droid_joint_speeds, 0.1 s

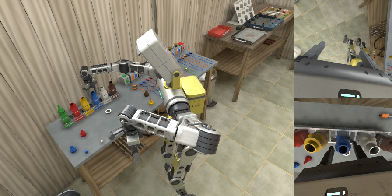R joints 83 41 -77 42 80 -93 41, 573 -420 146, -1 0 -100, -65 -76 0, 58. L joints 3 122 22 118 130 -94 35, 302 317 360, 0 0 -100, 0 -100 0, 110. Torso joints 477. Base. Camera 276 849 1095, -7 -75 -65, -98 17 -9

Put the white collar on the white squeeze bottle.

[0.12, 0.19, 0.06, 0.48, 0.01, -0.25, 0.15, 0.42, 0.00, 0.01, 0.01, 0.00, 0.00, 0.00, 0.00, 0.00, 0.000, 0.000, 0.000, 0.00]
